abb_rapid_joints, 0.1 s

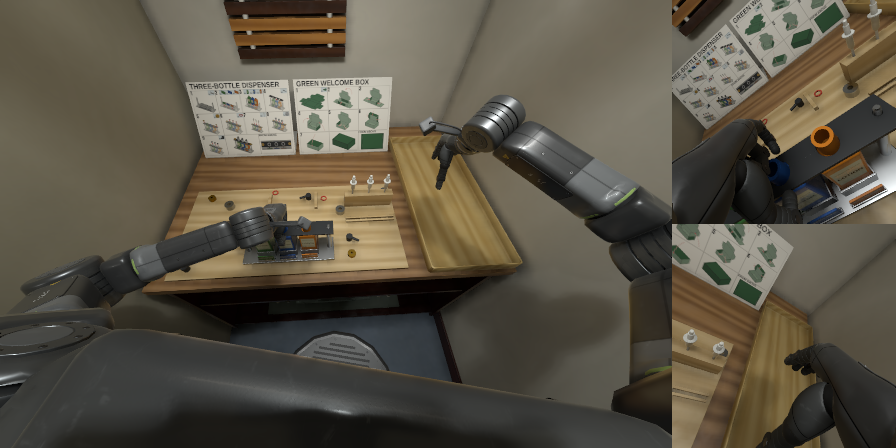R joints 73 41 -69 96 -132 78 -125, 570 -195 273, 0 0 -100, 100 -5 0, 96, tips 15 -12 123, 21 106 124, 4 106 125, -13 107 122, -28 104 102. L joints 29 52 -55 126 14 -80 75, 404 216 129, 6 -3 -100, -98 -20 -6, 31, tips 15 -16 108, 16 -78 108, 7 -45 63, -10 -43 56, -22 -42 51. Torso joints 369. Base. Camera 64 11 691, 56 8 -82, 15 -99 0
T_ROB_R: MoveAbsJ [72.8,41.0,-69.3,95.6,-132.3,78.1,-125.4], vmax, fine, tool0;
T_ROB_R: g_MoveTo 96.0;
T_ROB_R: Set_thumb [15.0,-12.0,123.1];
T_ROB_R: Set_index [21.1,105.6,124.2];
T_ROB_R: Set_middle [4.0,106.3,125.3];
T_ROB_R: Set_ring [-12.5,106.7,121.6];
T_ROB_R: Set_little [-28.1,104.4,102.2];
T_ROB_L: MoveAbsJ [28.7,51.8,-55.1,125.5,14.0,-80.5,74.9], vmax, fine, tool0;
T_ROB_L: g_MoveTo 31.1;
T_ROB_L: Set_thumb [15.2,-15.7,107.8];
T_ROB_L: Set_index [15.9,-78.1,107.6];
T_ROB_L: Set_middle [6.7,-45.4,62.6];
T_ROB_L: Set_ring [-9.9,-42.8,55.9];
T_ROB_L: Set_little [-21.8,-41.9,51.2];
Set_torso [369.5];
Set_base [0.0,0.0,0.0];

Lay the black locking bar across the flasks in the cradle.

T_ROB_R: Set_thumb [14.9,-12.0,123.1];
T_ROB_L: g_MoveTo 35.7;
T_ROB_L: Set_thumb [14.3,-12.2,110.6];
T_ROB_L: Set_index [14.9,-80.5,111.5];
T_ROB_L: Set_middle [6.7,-45.4,62.7];
T_ROB_L: Set_ring [-9.9,-43.0,55.5];
T_ROB_L: Set_little [-21.5,-41.9,51.3];
Set_base [0.0,-0.1,0.0];
